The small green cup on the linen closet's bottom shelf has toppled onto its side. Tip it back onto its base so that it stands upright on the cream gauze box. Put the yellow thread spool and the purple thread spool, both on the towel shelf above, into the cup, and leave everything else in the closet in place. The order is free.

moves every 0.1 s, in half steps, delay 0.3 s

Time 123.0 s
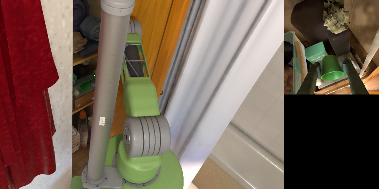C545 R470800557456578545580510559066e516649476

R495486475541438461500
R494488479543434457500
R496490483546430455500
R497492488546428453500
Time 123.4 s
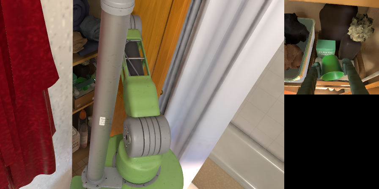C545 R469796551456576548548474584066e514644474

R499494492546428453500
R500498498546428451500
R502500502544428451500
R503502504544428451500
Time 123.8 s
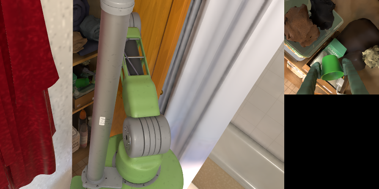C545 R468794547456574551487439578066e513642474

R505504507546428451500
R507506511548428451500
R508506517548428451500
R511510522546430453500
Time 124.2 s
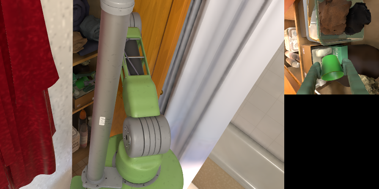C545 R469794548455573552430435531066e514643474

R515516524544432455500
R513520526537442462500
R507520523527458473500
R504526521518474482500
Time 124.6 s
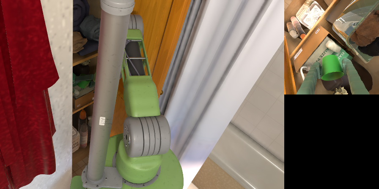C545 R471796552453571552412466467066e518648477

R500534520509488491500
R496532514
R497516506
R500502502
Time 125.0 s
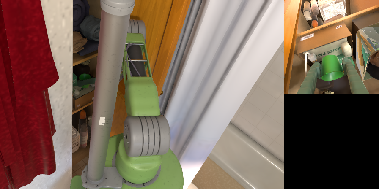C545 R472801557451571551421489439066e520653478

hold
hold
R498510500502498498500
R498520502
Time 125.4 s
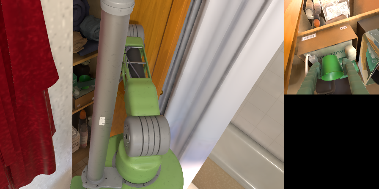C545 R472805559451570551422491438066e519658479

R496526503502498500500
R495520505502498500510
R500512502502500500509
R500504500
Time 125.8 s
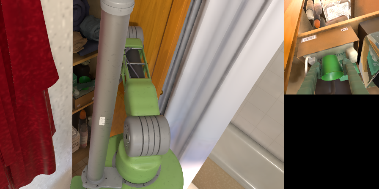C545 R471809559451570552423492437066e519662480

hold
hold
hold
hold
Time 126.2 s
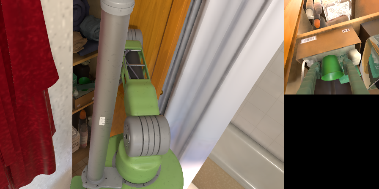C545 R471810559451570552423492437075e519663480

hold
R514478488496502502500
R530456471494506503500
R533442458491512509500
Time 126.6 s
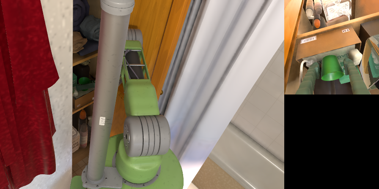C545 R471810559451570552423492437075e519663480

R528440449488522519500
R516434437478538532500
R501430428468554547460
R488426430459562557460
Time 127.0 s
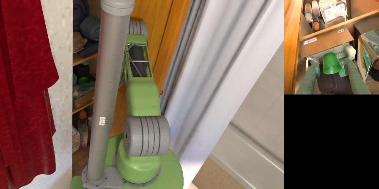C545 R477799551451569553418482446075e523649478

R483424440452564563460
R480424449446562564500
R477426457442558563500
R474428465442556561460
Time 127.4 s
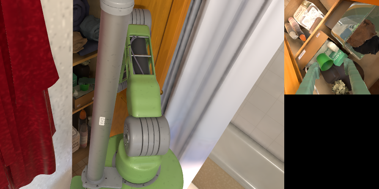C545 R476782536449565556420440497075e522634472

R474428467440554559460
R472426466441550555460
R474424467441546551467
R470420466442540547500
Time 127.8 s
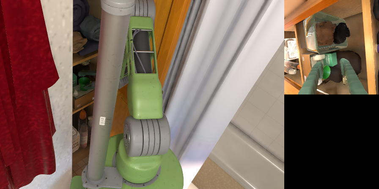C545 R471766527443563552466424555045e522619464

R466414466443532541500
R464408467450522534500
R461406469457512525500
R459406469461504520500
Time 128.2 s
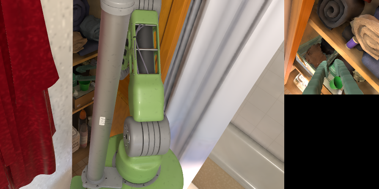C545 R465748519436563544512452587012e524604453

R459404471464498514500
R457406475469492510500
R448408480471484509500
R437422490475468505500
